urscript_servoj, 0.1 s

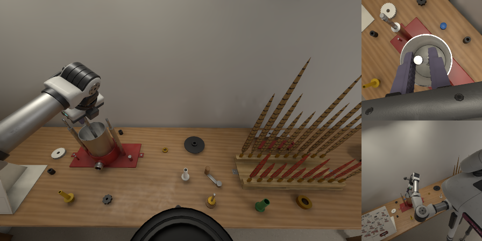R joints -97 101 76 117 107 92 -80, 632 355 246, 26 48 -84, 87 -49 -1, 20. Torso joints 603. Base. Camera 251 1 617, 71 1 -70, 1 -100 0
servoj([-1.6904, 1.7666, 1.3345, 2.0431, 1.8602, 1.6114, -1.4016])
rq_move(209)
set_torso([0.603])
set_base([0.000, 0.000, 0.0000])

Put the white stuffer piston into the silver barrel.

rq_move(198)
set_base([0.000, 0.000, -0.0001])
